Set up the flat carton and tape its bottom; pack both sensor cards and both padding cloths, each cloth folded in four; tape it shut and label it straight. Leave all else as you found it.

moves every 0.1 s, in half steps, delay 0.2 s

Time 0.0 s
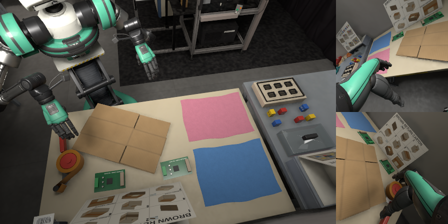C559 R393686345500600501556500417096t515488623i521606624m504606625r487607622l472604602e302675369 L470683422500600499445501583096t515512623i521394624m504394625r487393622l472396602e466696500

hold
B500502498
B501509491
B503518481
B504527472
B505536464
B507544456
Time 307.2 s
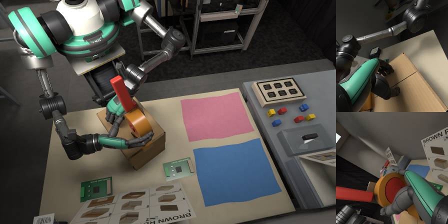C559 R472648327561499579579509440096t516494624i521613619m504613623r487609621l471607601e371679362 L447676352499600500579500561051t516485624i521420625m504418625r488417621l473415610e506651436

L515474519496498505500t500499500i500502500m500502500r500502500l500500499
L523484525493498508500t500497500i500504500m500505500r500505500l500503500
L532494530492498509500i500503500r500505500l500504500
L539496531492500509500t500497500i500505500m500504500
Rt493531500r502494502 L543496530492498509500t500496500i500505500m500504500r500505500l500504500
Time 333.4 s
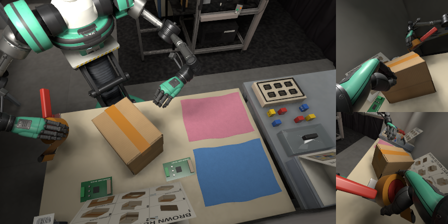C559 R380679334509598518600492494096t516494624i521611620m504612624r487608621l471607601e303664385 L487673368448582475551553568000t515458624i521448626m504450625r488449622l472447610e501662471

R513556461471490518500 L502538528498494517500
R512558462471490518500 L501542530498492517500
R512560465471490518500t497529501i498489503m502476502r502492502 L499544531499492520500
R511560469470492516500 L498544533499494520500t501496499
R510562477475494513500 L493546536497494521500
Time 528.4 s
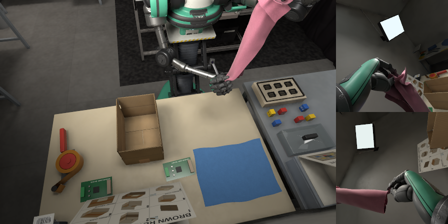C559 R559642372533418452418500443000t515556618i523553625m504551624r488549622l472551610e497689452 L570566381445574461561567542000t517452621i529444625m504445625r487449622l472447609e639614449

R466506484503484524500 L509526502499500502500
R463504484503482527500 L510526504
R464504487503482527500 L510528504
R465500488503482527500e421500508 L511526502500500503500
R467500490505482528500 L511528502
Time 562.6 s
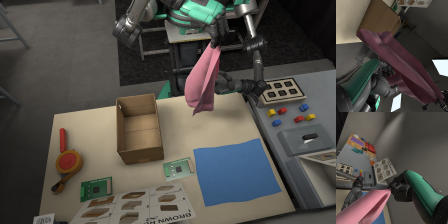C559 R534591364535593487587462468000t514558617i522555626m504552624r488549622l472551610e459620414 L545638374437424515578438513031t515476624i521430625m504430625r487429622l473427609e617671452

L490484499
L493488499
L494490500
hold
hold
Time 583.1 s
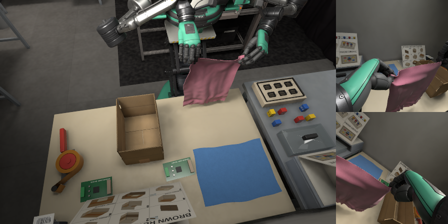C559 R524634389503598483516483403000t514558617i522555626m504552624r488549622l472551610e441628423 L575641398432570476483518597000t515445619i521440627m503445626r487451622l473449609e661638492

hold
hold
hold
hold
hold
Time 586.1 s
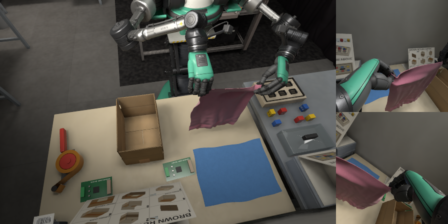C559 R530633349502599489517489402000t514558617i522555626m504552624r488549622l472551610e457625415 L582640358432570480483511598000t515445619i521440627m503446626r487451622l473449609e646647461

R504508477502500501500 L505508476503500500500
R502510486 L503512487
R500520497 L501520498
R496532507500502500500 L501530508500498500500
R495534515 L498534517
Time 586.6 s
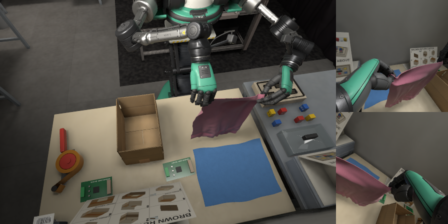C559 R532635341501600491517491402000t514558617i522555626m504552624r488549622l472551610e462625413 L584642350432571483484509598000t515445619i521440627m503445626r487451622l473449609e642646455

R496528520 L497530521
R495522527 L495522527
R494518532 L497516531
R493516536 L495514536
R491516537 L494516537
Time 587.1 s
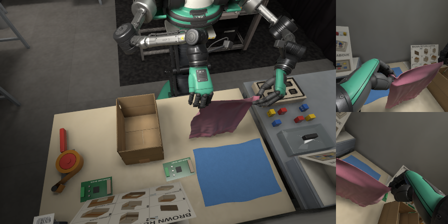C559 R531643345501600491517491402000t514558617i522555626m504552624r488549622l472551610e458630414 L583650354432571482483508598000t515445619i521440627m503445626r487451622l473449609e644650460

R493516536 L493516536
R494518532 L494518534
R494518532 L495520533
R494520532e478504510 L494520532
R494520532 L494522532
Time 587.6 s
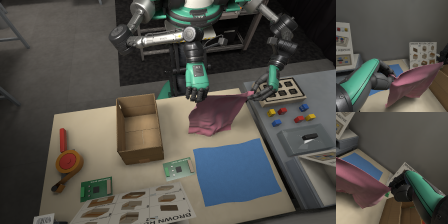C559 R529647354501600491517491402000t514558617i522555626m504552624r488549622l472551610e452633417 L582654363432571482483509598000t515445619i521440627m503445626r487451622l473449609e648652467

R494522532 L494520532
R494524529 L495522530
R494522529 L496522529e513494527
R494522529 L496524529
R494524529503500500500 L495524530
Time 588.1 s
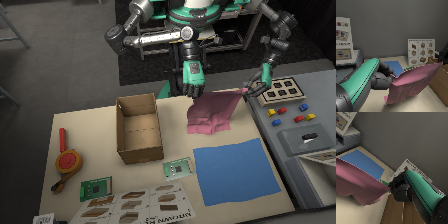C559 R528653362501600491517491402000t514558617i522555626m504552624r488549622l472551610e447635420 L580660371432571482483509598000t515445619i521440627m503445626r487451622l473449609e651653474

R495526527 L495524530
R495524527 L496522529502500501500
R495524527502500501500 L495524527
R495524527 L495526527503500500500
R495526527 L495526527
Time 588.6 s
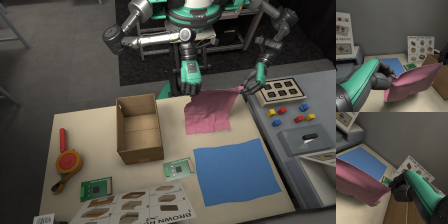C559 R526660370502600492517492402000t514558617i522555626m504552624r488549622l472551610e443638423 L579666379431570482483508598000t515445619i521440627m503445626r487451622l473449609e654652481

R495526527 L498526527
R493526526502500501500 L496526529
R496526526 L496526526
R496528526503500500500 L496528526503502500500
R495528524 L496528526
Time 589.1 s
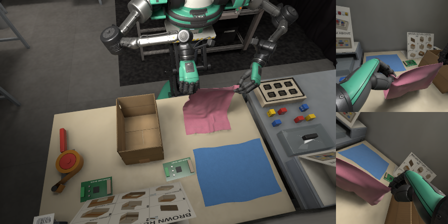C559 R525666377501600493517493402000t514558617i522555626m504552624r488549622l472551610e439641426 L578673386431571483483507598000t515445619i521440627m503445626r487451622l473449609e656652487

R493528523 L496528526
R495528524502500501500 L495528524502500501500
R494526522 L496526523
R497524519 L499522520
R498518514 L498518514501500498500
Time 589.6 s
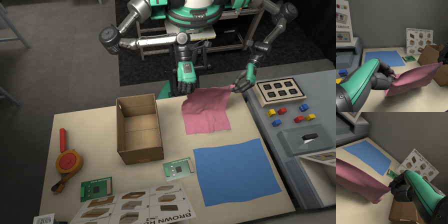C559 R524674383501600494517494402000t514558617i522555626m504552624r488549622l472551610e437643429 L577680392431571484483506598000t515445619i521440627m503445626r487451622l473449609e657652492

R498512509 L499514510
hold
R499500502
hold
hold
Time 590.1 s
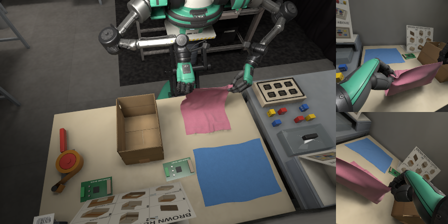C559 R523678387501600494517494402000t514558617i522555626m504552624r488549622l472551610e435645430 L576685396431571484483505598000t515445619i521440627m503445626r487451622l473449609e657652495

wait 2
R496506502503500500500 L496506499
R492514503 L493512499504500498500
R488524505504500501500 L489520498505500497500
R485528505506500502500 L487522497505500497500
R486530504507500501500e486498509 L487524497505500497500
R492528501506500500500 L490524499507500495500
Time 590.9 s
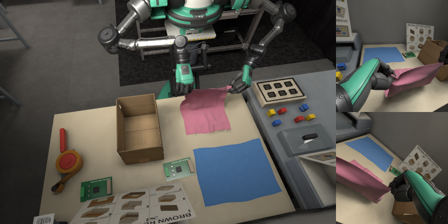C559 R522681387501600496517496401000t514558617i522555626m504552624r488549622l472551610e434645432 L575687395432572486483503599000t515445619i521440627m503445626r487451622l473449609e656654493

R496526499507500501500 L494522498507500495500
R498524496507500501500 L500522494507500495500
R502524489507500501500 L502522489508500497500
R503524484507500501500 L503520484508500497500
R504524480509500502500 L504518480508500497500
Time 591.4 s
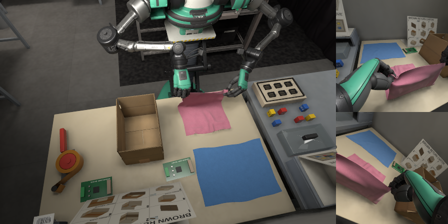C559 R520688388500600502517502401000t514558617i522555626m504552624r488549622l472551610e433646433 L573693394434575490483498599000t515445619i521440627m503445626r487451622l473449609e654658490

R504522477507500501500 L504520477508500497500
R505520473507500501500 L504520474508500497500
R504520471507500501500 L505518473508500497500
R505520470506500502500 L506518471508500497500
R505522470506500502500 L505518470508500497500
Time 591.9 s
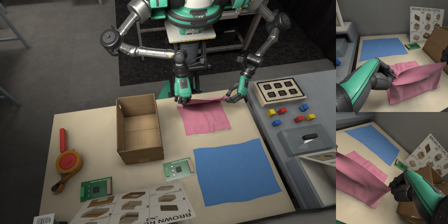C559 R521694382499600509517510402000t514558617i522555626m504552624r488549622l472551610e436648431 L573699389436577496483491598000t515445619i521440627m503446626r487451622l473449609e651661485

R505522470507500501500 L505518470508500497500e486502467
R504522471507500501500 L505518473508500497500
R504520474507500501500 L507518474507500495500
R505520476507500501500 L505518476507500495500
R504522477506500502500 L505518476508500497500
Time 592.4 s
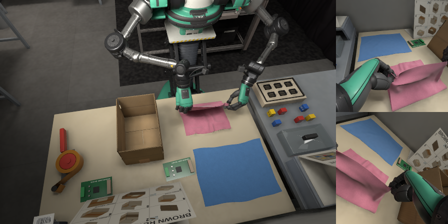C559 R522700375497599516517516403000t514558617i522555626m504552624r488549622l472551610e441650428 L575704382439579502483484597000t515445619i521440627m503446626r487451622l473449609e647663477

R504524477504500501500 L504518477508502497500
R503524476506500500500 L503518479507502495500
R503522479507500501500 L504516477507500495500
R503522479506500502500 L506518478507500495500
R504522477506500502500 L504518477507500495500
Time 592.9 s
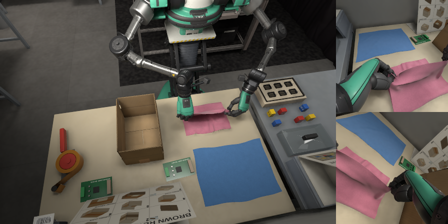C559 R524706369496597522517523404000t514558617i522555626m504552624r488549622l472551610e447652425 L576709376441580509484478596000t515445619i521440627m503446626r487451622l473449609e642664470

R504524477504500501500e522498490 L504518477507502495500
R503522479506500500500 L504518477508502497500
R501520480506500500500 L503514481507500495500
R502518483504500501500 L502514486507500495500
R503514487503500503500 L503508487
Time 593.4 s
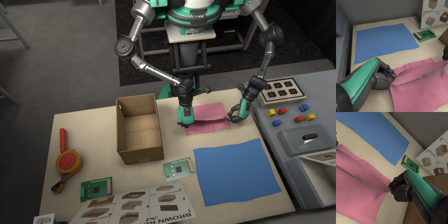C559 R525712363495596528517528406000t514558617i522555626m504552624r488549622l472551610e453653423 L577714370444582515484472595000t515445619i521440627m503446626r487451622l473449609e637665463

R502508491 L502506491
L503504497501500498500
R498500499500500500500
hold
hold
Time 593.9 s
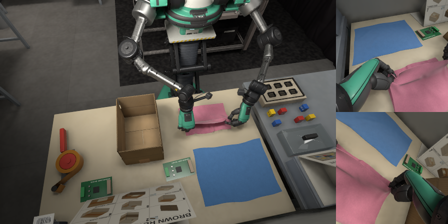C559 R525715360494595531516531406000t514558617i522555626m504552624r488549622l472551610e456654421 L577716367446582518484469594000t515445619i521440627m503446626r487451622l473449609e634665460

hold
R500504497503500500500 L501502496501500498500
R501508493504500501500 L502504491504502498500
R502512486507502501500 L503506487508502497500
R501514480507502501500 L505508485510502495500
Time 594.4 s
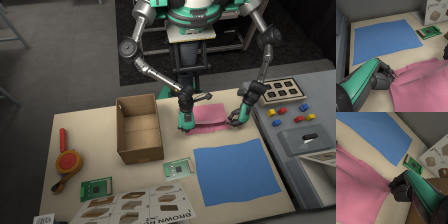C559 R525716360494595532517533407000t514558617i522555626m504552624r488549622l472551610e457654421 L577717367446582518484469593000t515445619i521440627m503446626r487451622l473449609e634665460

R503514479507500501500 L505508485510502495500
R504514480507500501500 L505508485510502495500
R502512483507500501500 L503508487510502495500
R502512486507500501500 L502506489510502495500
R501508487504500501500 L504504490505502497500
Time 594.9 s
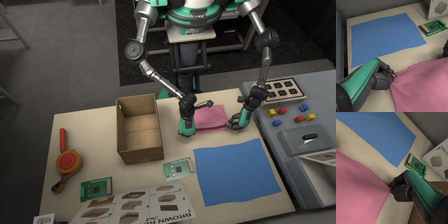C559 R526720355494592539516539409000t514558617i522555626m504552624r488549622l472551610e464654419 L578719363450582527484461591000t515445619i521440627m503446626r487451622l473449609e628663454

R499506492503500503500 L502502494503502497500
R498502496502500501500
L500500500501500498500
hold
R499500502
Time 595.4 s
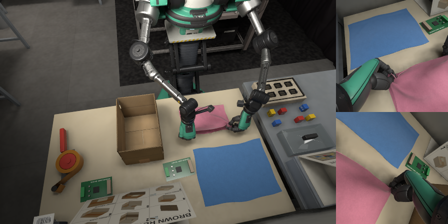C559 R526722353493590542515543411000t514558617i522555626m504552624r488549622l472551610e470654418 L579720361452582530485458589000t515445619i521440627m503446626r487451622l473449609e624662450

hold
Rt505516489 Lt505479486i499525489
Rt504506496i498485493m501498498r499504500l499504500 Lt503489493i499519492m501505496r500495500l499495500
Rt502485505i499502499m500508500r499514501l499510500 Lt501511502i500503497m500494499r500486501l498487501
Rt501469508i498513501m500512501r500517500l500516500 Lt500527506i501492500m500488500r500484500l499485500
Rt500465508i497514500m500511501r501512500 Lt500530506i500492499m501487500r500489500
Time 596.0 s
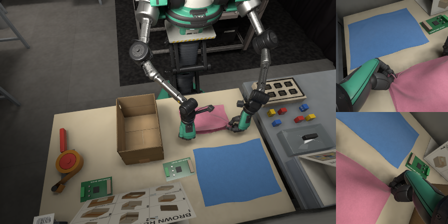C559 R526722353493591542515542411000t514558617i523555626m504552624r488550622l472552610e469654418 L578720361452582531485458589000t515446619i520440627m503446625r487450622l473449609e624662450

Rt501460509i497514500m500515502r501508499 Lt500525504i500492499m501491500r500492499l501493499
Rt500484502i499504499m500508501l501505500 L500498500t500509501i500497499m501496500l501494500
Rt500498500m500504500 Lt500501500r500497500
Rt500505500i501498500 Lm500501501l500498500
Lt500498500m500501500
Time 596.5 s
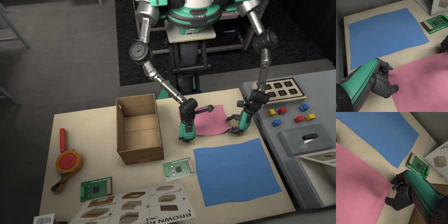C559 R526722353493591542515542411034t515520625i520570625m504568625r488568621l472568610e469654418 L579720361452582531484458589031t515477625i521432625m504431625r487432621l472432609e624662450

hold
hold
hold
R502488494497500500500t500499499i500501500r500501500l500501500 L501490496t500501500m500499500r500499500l500499500
R502478489496500499500t500498499i500503500m500502500r500503500l500503500 L506478490t500503500i500498500m500497500r500497500l500497500
R503466484493500499500t500498500 L510466485
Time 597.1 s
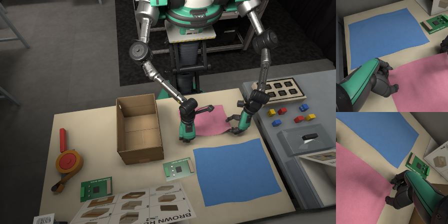C559 R526722353493591542515542411028t515525625i521568625m504568625r488569621l473570610e469654418 L579720361452582531484458589028t515474625i521431625m504432625r487431622l473430609e624662450

R502460483493500499500t500497500i500503500m500503500r500503500l500503500 L513460485498502499500i500497500m500497500
R502458489491494498500l500502500 L511460491494510498500t500502500m500498500r500498500l500498500
R500464497490488496500t500497500i500502500m500503500r500503500l500503500 L510466498490518494500t500502500i500497500m500497500r500498500l500497500
R497466503488484495500 L507468501487524491500t500503500r500497500
R499466504490482494500t500497500i500503500m500503500r500503500l500503500 L506468502485526490500i500498500m500498500l500498500
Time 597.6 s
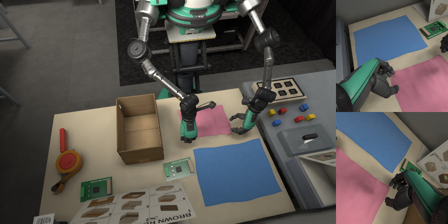C559 R527713349493593535518536409035t515522624i521572625m504572625r488573621l473574610e468651417 L582712358454584530488460591035t515478625i521428625m504428625r487428622l473426609e625658448

R498466506490480494500 L507468504482526490500t500503500i500498500m500498500r500498500l500498500
R498468506490482494500t500497500i500503500m500503500r500502500l500503500 L507470504482526490500i500498500m500498500r500498500l500498500
R496470507490482494500t500497500r500502500 L507472504485528490500t500503500i500497500m500497500r500497500l500497500
R496470510491482495500t500497500i499502500m500503500r500502500l500503499e468488507 L507472504485528490500
R495472512491482495500t500497500i499502500r500503500 L507474504485526490500t500503500i500497500m500497500r500497500l500497500
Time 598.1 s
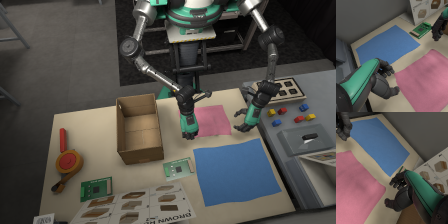C559 R526704350493597524535525410042t515518624i522576625m504576625r488576621l473578610e460650419 L584704359469592526507475597042t515481624i521425625m504425625r487424622l473422609e629656450

R495472512490482494500i500503500m500503500l500503500 L507474504484526491500
R494474516490480494500t500497500i500503500r500503500 L506476505484526491500t500503500i500497500m500497500r500497500l500497500e519488509
R494474519490480494500m500502500l500502500 L509478505485526490500
R493476523491482495500t500497500i500502500m500502500r500503500l500502500 L509480505485526490500t500503500i500497500m500497500r500497500l500497500
R490478526490482496500i500502500m500502500l500502500 L508482507484526491500
